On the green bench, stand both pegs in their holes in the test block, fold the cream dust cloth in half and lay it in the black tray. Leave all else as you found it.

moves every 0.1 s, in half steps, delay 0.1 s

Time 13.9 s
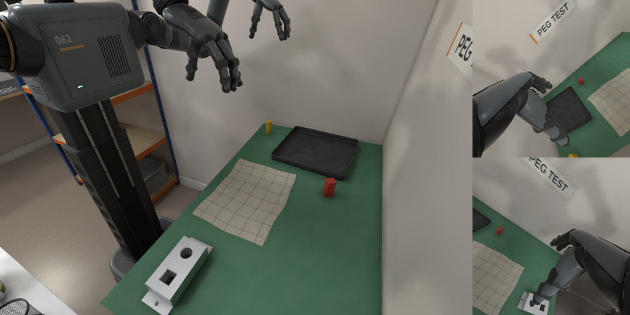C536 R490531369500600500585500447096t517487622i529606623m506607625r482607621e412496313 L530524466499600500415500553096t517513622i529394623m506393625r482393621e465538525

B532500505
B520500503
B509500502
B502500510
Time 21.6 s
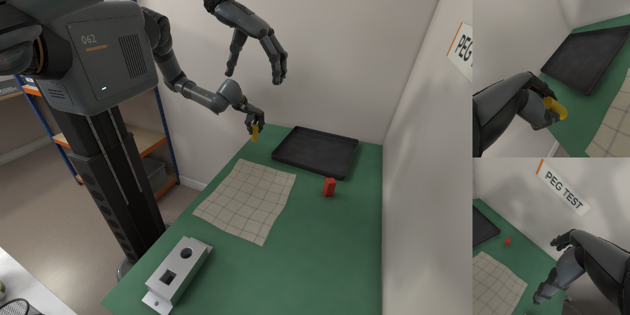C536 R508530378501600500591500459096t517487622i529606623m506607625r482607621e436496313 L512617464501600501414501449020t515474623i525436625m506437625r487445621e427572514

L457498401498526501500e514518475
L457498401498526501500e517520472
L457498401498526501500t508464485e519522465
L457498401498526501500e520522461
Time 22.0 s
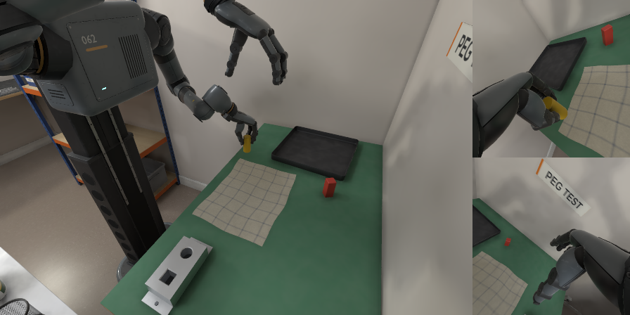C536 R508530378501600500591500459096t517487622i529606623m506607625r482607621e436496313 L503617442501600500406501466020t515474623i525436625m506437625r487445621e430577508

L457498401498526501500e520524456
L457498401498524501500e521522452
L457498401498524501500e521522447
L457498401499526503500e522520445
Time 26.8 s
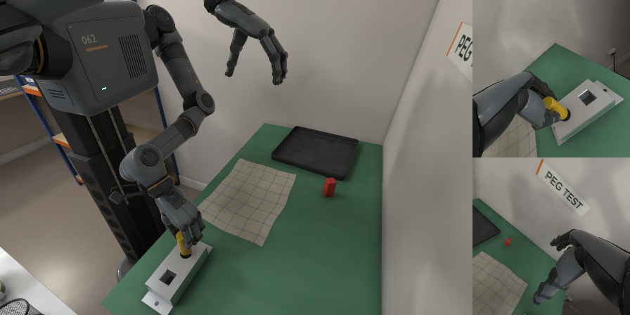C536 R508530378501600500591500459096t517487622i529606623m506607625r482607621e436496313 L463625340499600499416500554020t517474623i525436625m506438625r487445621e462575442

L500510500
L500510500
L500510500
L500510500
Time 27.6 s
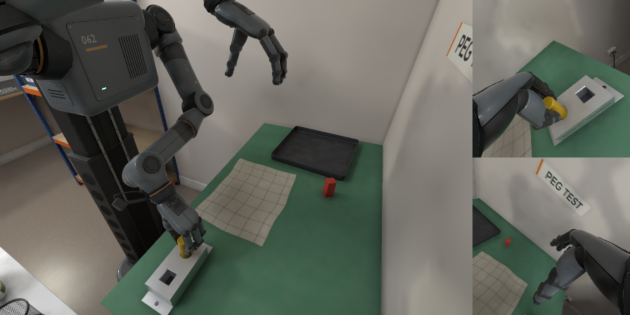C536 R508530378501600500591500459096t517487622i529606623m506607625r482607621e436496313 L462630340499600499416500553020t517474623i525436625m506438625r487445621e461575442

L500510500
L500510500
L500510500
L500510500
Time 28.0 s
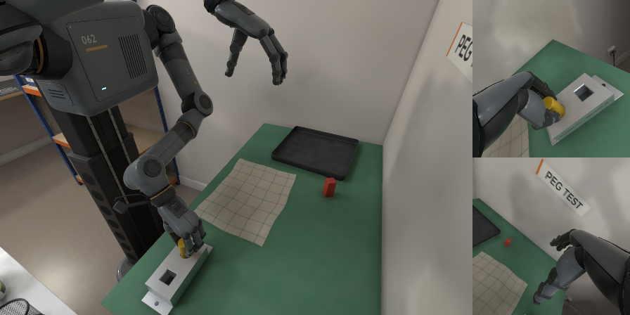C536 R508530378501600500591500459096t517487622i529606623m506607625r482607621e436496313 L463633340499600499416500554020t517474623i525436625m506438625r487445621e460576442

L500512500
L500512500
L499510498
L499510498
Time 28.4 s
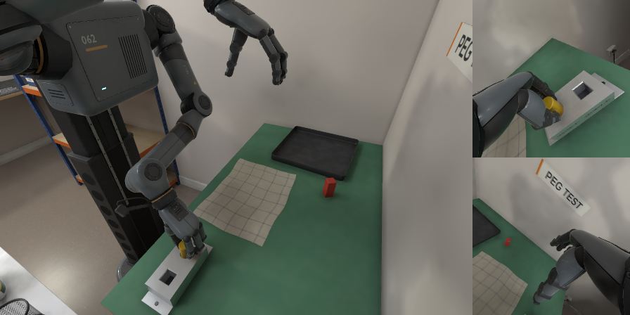C536 R508530378501600500591500459096t517487622i529606623m506607625r482607621e436496313 L463635340499600499415500553020t517474623i525436625m506438625r487445621e460576441

L500512500
L500500500
hold
L501500497500500500500
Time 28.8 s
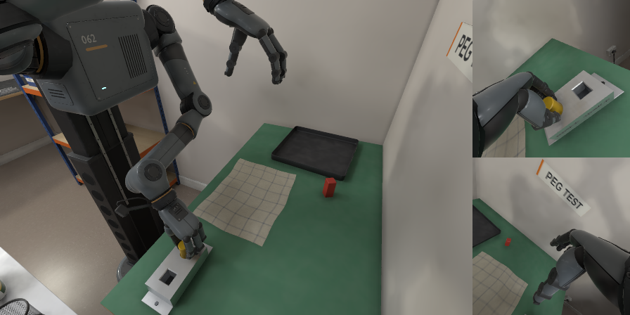C536 R508530379501600500591500459096t517487622i529606623m506607625r482607621e436496313 L462635340499600499415500553020t517474624i525436625m506438624r487445621e460576442

hold
hold
hold
Lt503477493i499515495m500508497
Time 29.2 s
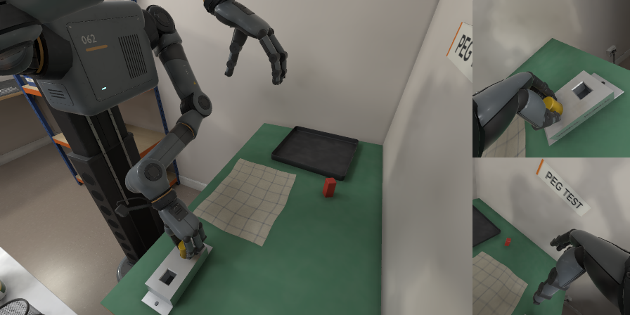C536 R508530378501600500591500459096t517487622i529606623m506607625r482607621e436496313 L462635340499600499416500553020t517474624i525436625m506438624r487445621e460576442

Lt501496499i500503499m500501499
L500498500t500501500i500499500m500499500r500499500
Lt500501500i500498500m500499500r500498500
L500500500t500501500i500498500m500498500r500497500
Lt500501500i500498500m500497500r500497500
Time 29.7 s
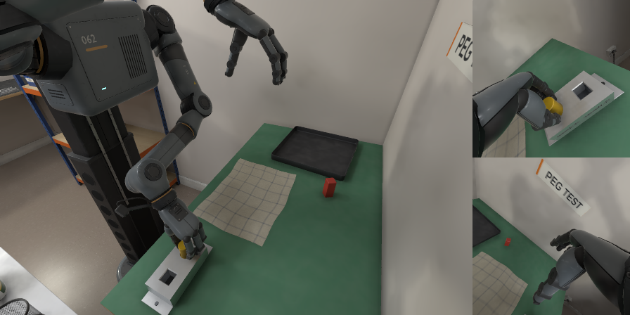C536 R508530378501600500591500459096t517487622i529606623m506607625r482607621e436496313 L463635340499600499416500553025t516477624i525434625m506436625r487443621e460576442

Lt501505500i501493500m500492500r499491500
Lt501509500i501489500m500488500r499486500
Li501489499m500488500r498482500
Lr499486500
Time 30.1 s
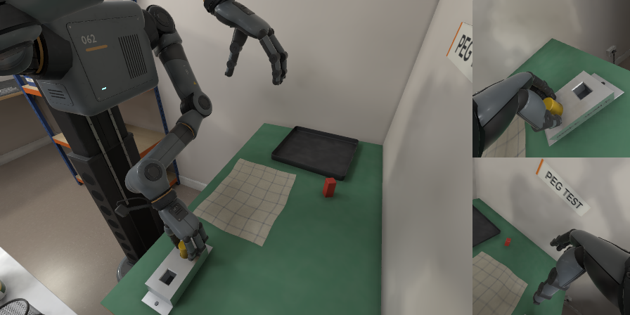C536 R508530378501600500591500459096t517487622i529606623m506607625r482607621e436496313 L463635340499600499416500553041t517483624i526425625m506426625r485431621e460576442

L500486500t500499500i500500499m500499500r500495500
L501462502t500503500i500496500m500496500r499494500
L504434505
L507412508e520492503
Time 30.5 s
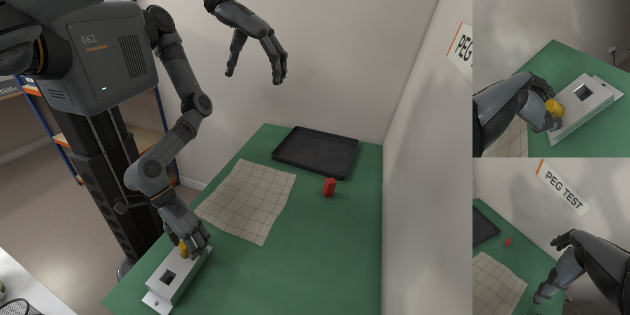C536 R508530378501600500591500459096t517487622i529606623m506607625r482607621e436496313 L463629340499600499416500553050t517486624i527420625m506420625r484420621e461576442

L530418517500496500500e527490509
L563444532502490499500e531492527
L588472546502486499500e532496541
L598492551500486500500e533496548
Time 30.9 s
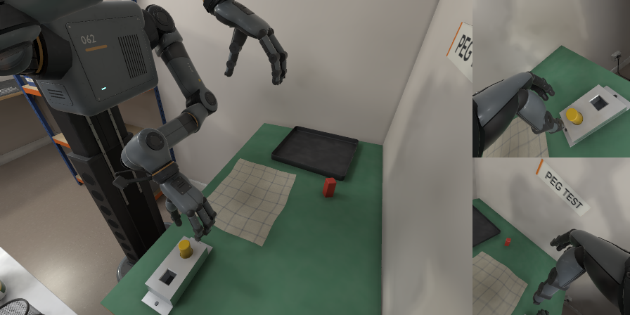C536 R508530378501600501591500459096t517487622i529606623m506607625r482607621e436496313 L472614345499600499413500549054t517489624i527418625m506418625r484418621e468574448

L600500550500486500500
L600502550502486499500
L599502549502484499500
L598502547502484499500
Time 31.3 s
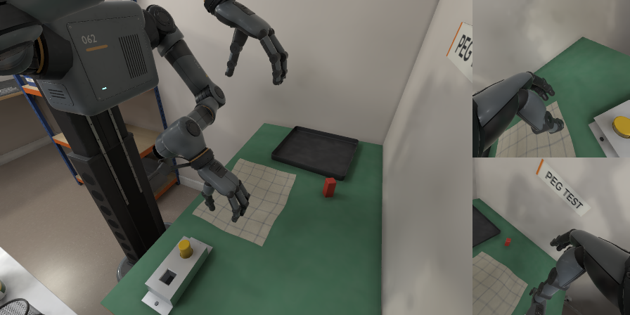C536 R508530378501600500591500459096t517487622i529606623m506607625r482607621e436496313 L493614356499600499408500540054t517489624i527418625m506418625r484418621e473573458

L599502549502486499500e526486535
L600502550500486500500e526484535
L600502550500486500500e522484530
L597502549500486500500e520484525
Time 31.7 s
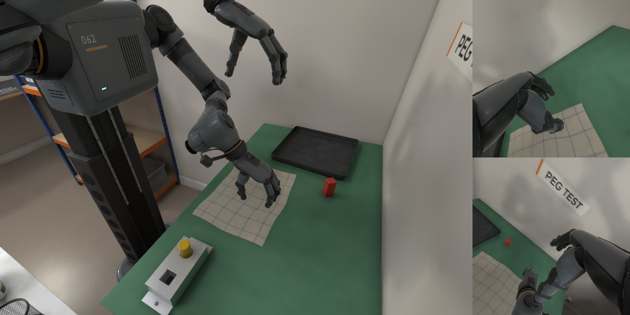C536 R508530378501600500591500459096t517487622i529606623m506607625r482607621e436496313 L515614367499600499404499529054t517489624i527418625m506418625r484418621e478570465

L597502549501484497500e520484520
L596502547501484497500e519482516
L599500549500486500500
L599502549500486500500
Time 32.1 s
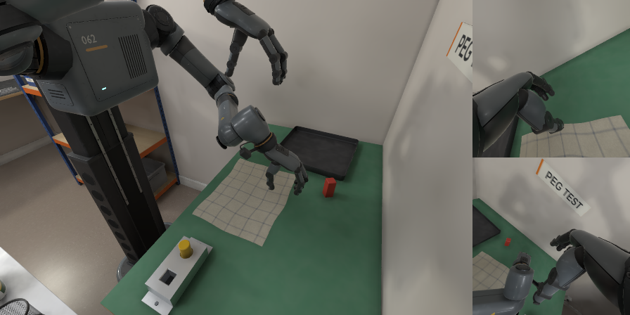C536 R508530378501600500591500459096t517487622i529606623m506607625r482607621e436496313 L537614378500600499402500518054t517489624i527418625m506418625r484418621e482566469

L597504549500486500500
L597502549502486499500
L599500549502486499500
L596502547500484500500
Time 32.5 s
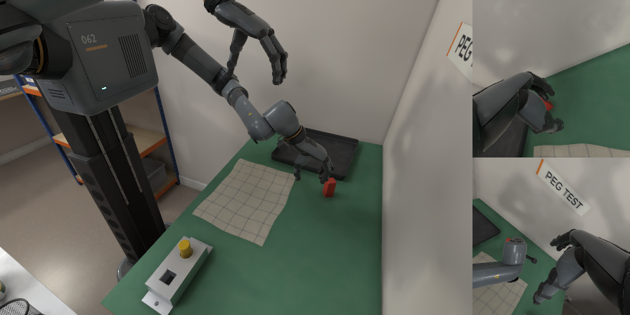C536 R508530378501600500591500459096t517487622i529606623m506607625r482607621e436496313 L559614390499600500400499507054t517489624i527418625m506418625r484418621e486562468

L593512544499486498500e521474482
L580532538501488497500e517478472
L555544527502492499500
L528546511499496498500
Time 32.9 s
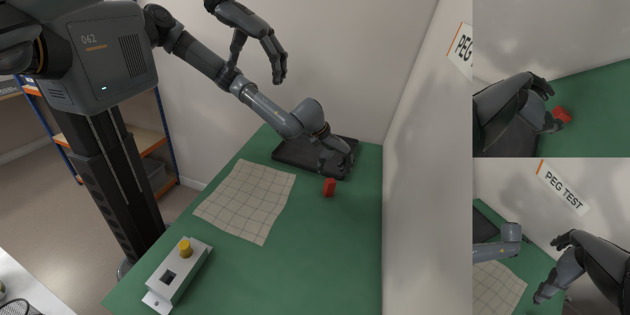C536 R508531378501600500591500459096t517487622i529606623m506607625r482607621e436496313 L578618400499600500400499497054t517489624i527418625m506418625r484417621e490557462

L507534502
L497516499
hold
L497500499500500500500
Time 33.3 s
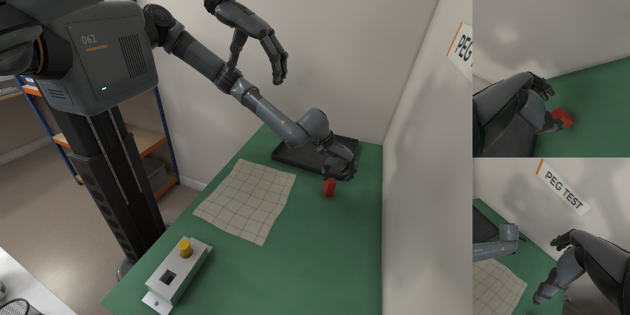C536 R508530378501600500591500459096t517487622i529606623m506607625r482607621e436496313 L580624400500600499400500496054t517489624i527418625m506418625r484417621e489558460

hold
L496506501t500494500i500505500m500505500r500505500
L492518507500498500500
L491530510502496499500t500494500i500505500m500505500r500505500
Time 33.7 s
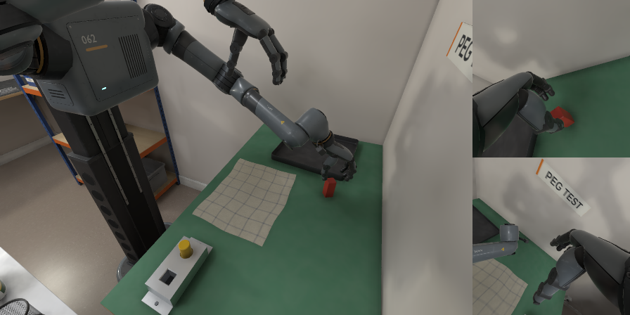C536 R508530378501600500591500459096t517487622i529606623m506607625r482607621e436496313 L579625401500600500400500496049t517486624i527420625m506420625r484420621e489559460

L492538507t500496500i500505500m500505500r500505500
L495538504t500496500i500505500m500505500r500505500
L497532503t500496500i500505500m500505500r500505500
L498520501t500496500i500505500m500505500r500506500
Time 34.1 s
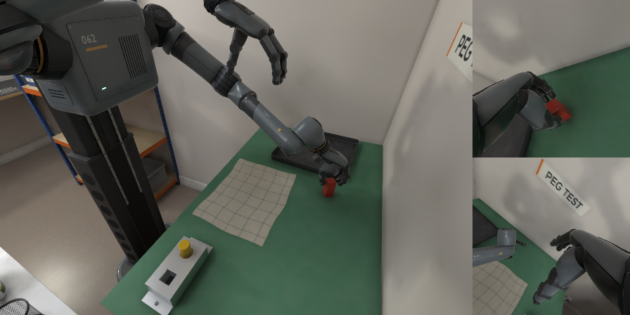C536 R508530378501600500591500459096t517487622i529606623m506607625r482607621e436496313 L578632402500600500400500494037t517480624i526426625m506427625r485426621e487560458

L500508500t500496500i500505500m500505500r500506500
L500502500t500495500i500505500m500505500r501506500
Lt500495500i500505500m500505500r501506500
Lt500495500i500505500m500505500r501506500
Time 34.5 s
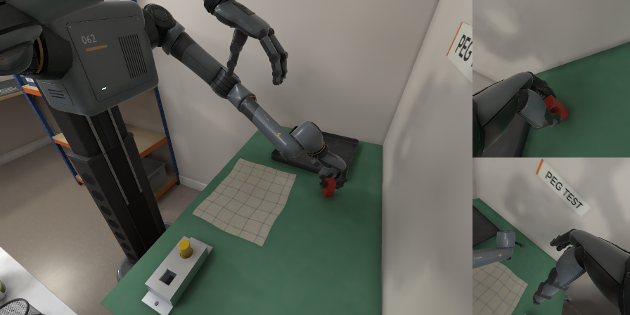C536 R508530378501600500591500459096t517487622i529606623m506607625r482607621e436496313 L578634402500600500400500494026t517476624i525432625m506433625r486434621e486560457

Lt500498500i500501500m500501500
Lt501485496i499507498m500504498
Lt503471490i499515495m500507497
Lt504463484i498520492m500511495
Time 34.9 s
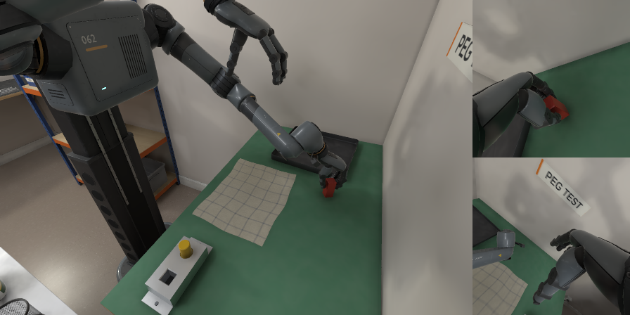C536 R508530378501600500591500459096t517487622i529606623m506607625r482607621e436496313 L578634402500600500400500494023t517474624i525434625m506434625r486439621e486561457

hold
Lt505465485i498522492m500514495r500502500
Li498523492
Lm500515494
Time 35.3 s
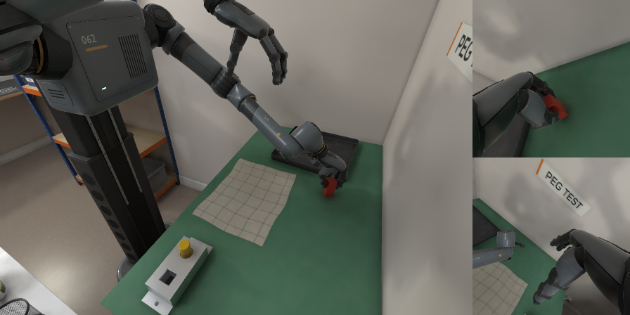C536 R508530378501600500591500459096t517487622i529606623m506607625r482607621e436496313 L578634402500600500400500494021t515471623i525434625m506432625r486440621e486560457

L500486500
L501462502
L501436502
L497412499e517484541
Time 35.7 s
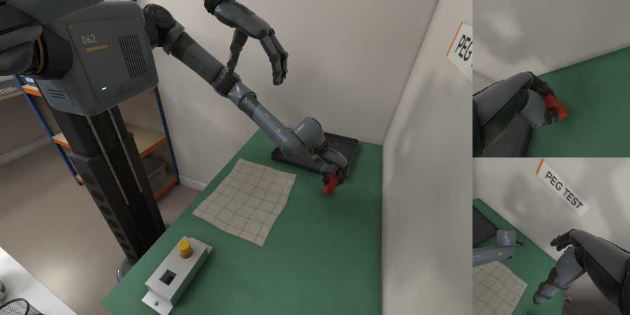C536 R508531378500600500591500459096t517487622i529606623m506607625r482607621e436496313 L578627402500600500400500494021t515471623i525434625m506433625r486441621e488560461

L479406491501510502500
L455416476501522502500t507466485
L432442461500532500500
L417470450500540500500
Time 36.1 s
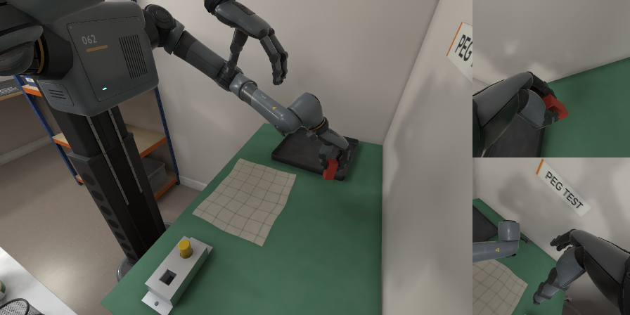C536 R508530378500600500591500459096t517487622i529606623m506607625r482607621e436496313 L569610397500600500400500508021t516471623i525434625m506433625r486441621e489559471

L407490445500544500500
L407496445498546501500e491506522
L407498445498544501500e494502517
L404498444500544500500
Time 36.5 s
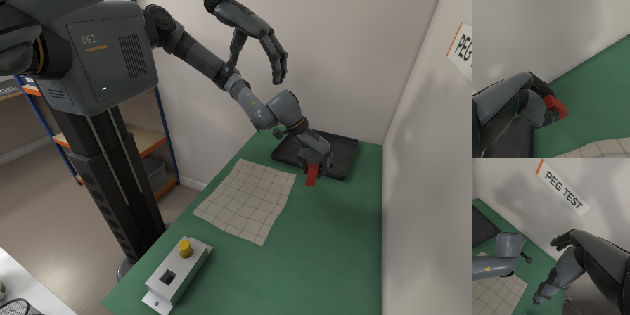C536 R508530378501600500591500459096t517487622i529606623m506607625r482607621e436496313 L549609385501600500409501541021t516471623i525434625m506433625r486441621e487560476

L406500443501546502500
L406498443499546503500
L407496445498544501500
L404498444500544500500t508466486i498523491m500516494
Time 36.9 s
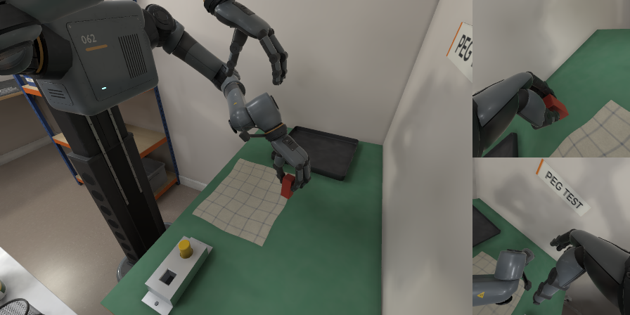C536 R508530378501600500591500459096t517487622i529606623m506607625r482607621e436496313 L529609372500600500427500569021t516471623i525434625m506433625r486441621e486562476

L409498444500544500500
L409498444498544501500
L407498445498546501500e509494473
L407496445500546500500e511490466
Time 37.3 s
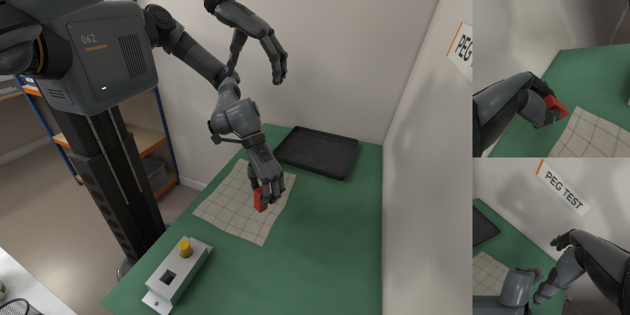C536 R508530378501600500591500459096t517487622i529606623m506607625r482607621e436496313 L509609359500600500455500589021t519472624i525434625m506434625r486441621e487561470

L407496445500544500500e506492459
L405498446498544501500t504465485m500513495e504492454
L407498445498544501500
L407498445500544500500
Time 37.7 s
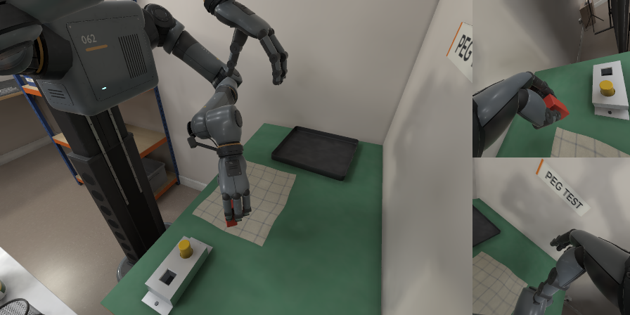C536 R508530378501600500591500459096t517487622i529606623m506607625r482607621e436496313 L489609347500600500487500599021t518472623i525434625m506434625r486441621e488560460

L407498445500544500500
L406498447500544500500
L406500447500544500500
L408502447498544501500
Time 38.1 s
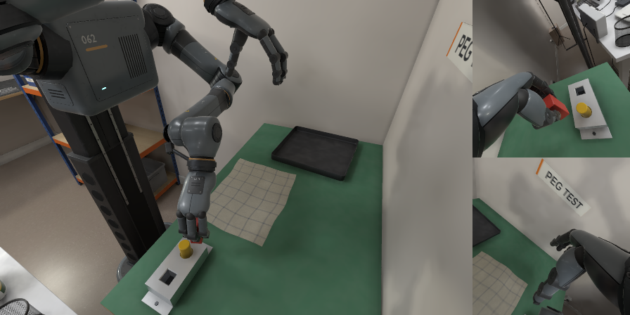C536 R508530378500600500591500459096t517487622i529606623m506607625r482607621e436496313 L469609335500600500520500598021t518472623i525434625m506434625r486441621e487556446

L416518452498540501500
L434544460500532500500
L459556475501520502500
L481550490499508503500
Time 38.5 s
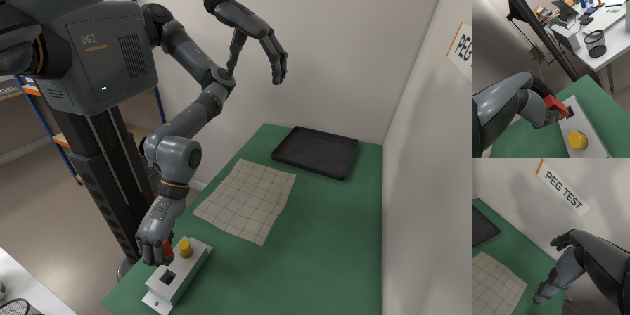C536 R508530378501600500591500459096t517487622i529606623m506607625r482607621e436496313 L454617326500600501543499590021t518472623i525434625m506434625r486441621e480555433

L495532498
L501514502
hold
hold
